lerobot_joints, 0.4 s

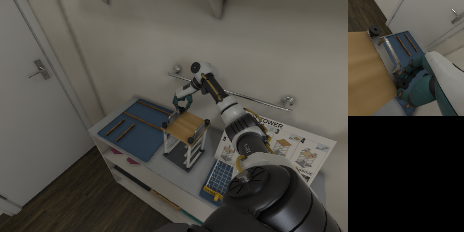R joints 31 52 71 76 -86 -55, 480 -522 255, 0 0 -100, 74 68 0, 18, tips 15 29 124, 24 63 125, 6 62 125, -10 41 64, -21 39 57. Torso joints 459. Base. Head -43 43. Camera 51 -64 786, 53 -50 -68, -68 -73 0
{"j1.pos": 30.6, "j2.pos": 52.1, "j3.pos": 70.5, "j4.pos": 76.3, "j5.pos": -86.5, "j6.pos": -54.6, "grip.pos": 19, "thumb_x.pos": 15.4, "thumb_y.pos": 29.4, "thumb_z.pos": 124.1, "index_x.pos": 23.6, "index_y.pos": 63.3, "index_z.pos": 125.3, "middle_x.pos": 6.4, "middle_y.pos": 62.3, "middle_z.pos": 124.6, "ring_x.pos": -9.6, "ring_y.pos": 40.5, "ring_z.pos": 63.6, "little_x.pos": -20.9, "little_y.pos": 38.9, "little_z.pos": 57.0, "t1.pos": 458.8, "forward.pos": 0.0, "left.pos": 0.0, "turn_left.pos": 0.0, "pan.pos": -43.0, "tilt.pos": 43.0}

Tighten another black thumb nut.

{"j1.pos": 12.9, "j2.pos": 57.8, "j3.pos": 90.2, "j4.pos": 63.6, "j5.pos": -66.7, "j6.pos": -9.8, "grip.pos": 3, "thumb_x.pos": 16.1, "thumb_y.pos": 39.3, "thumb_z.pos": 122.2, "index_x.pos": 22.8, "index_y.pos": 57.9, "index_z.pos": 123.5, "middle_x.pos": 6.0, "middle_y.pos": 58.7, "middle_z.pos": 123.7, "ring_x.pos": -9.5, "ring_y.pos": 40.5, "ring_z.pos": 58.8, "little_x.pos": -20.4, "little_y.pos": 39.6, "little_z.pos": 54.0, "t1.pos": 458.8, "forward.pos": -0.1, "left.pos": 0.0, "turn_left.pos": 0.0, "pan.pos": -42.9, "tilt.pos": 42.8}
